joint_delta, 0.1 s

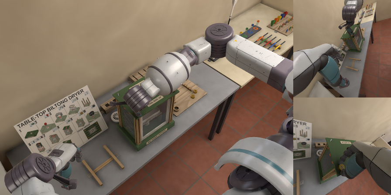R joints 95 8 -99 99 60 -108 134, 605 124 298, 0 -1 -100, 71 -71 0, 4, tips 9 40 152, 32 72 155, 9 56 87. L joints 55 105 -50 114 122 -54 -41, 458 520 439, 0 0 -100, -70 71 0, 77, tips 21 -9 154, 30 -106 155, 6 -107 154. Torso joints 563. Base. Camera 11 572 1241, 50 -43 -75, -65 -76 0

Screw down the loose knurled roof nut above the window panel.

R500500500500502499501496t515507499i494494498m500500499 L500500500501500500500500t500500500i500500500m500500500 B500500500
